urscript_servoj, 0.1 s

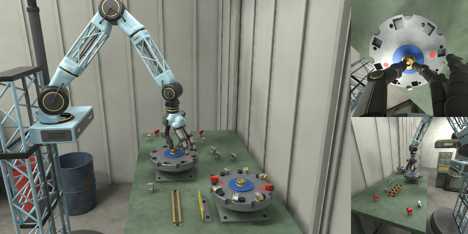R joints -17 34 -22 118 25 32 14, 627 -7 1007, 0 1 -100, 80 -61 0, 11, tips 0 -19 176, 30 99 175, 0 16 179, -30 95 176. Torso joints 625. Base. Camera 631 -1371 1595, 0 95 -31, 100 -1 -3
servoj([-0.3037, 0.5980, -0.3911, 2.0654, 0.4365, 0.5556, 0.2489])
rq_move(236)
set_thumb([0.000, -0.019, 0.176])
set_index([0.030, 0.099, 0.175])
set_middle([0.000, 0.016, 0.179])
set_ring([-0.030, 0.095, 0.176])
set_torso([0.625])
set_base([0.000, 0.000, 0.0000])

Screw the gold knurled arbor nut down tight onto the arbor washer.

servoj([-0.3908, 0.6275, -0.5040, 2.0669, 0.5552, 0.5845, 0.6142])
rq_move(255)
set_thumb([0.000, 0.004, 0.166])
set_index([0.030, 0.096, 0.176])
set_middle([0.000, -0.020, 0.160])
set_ring([-0.030, 0.094, 0.176])
set_base([0.000, 0.000, 0.0003])
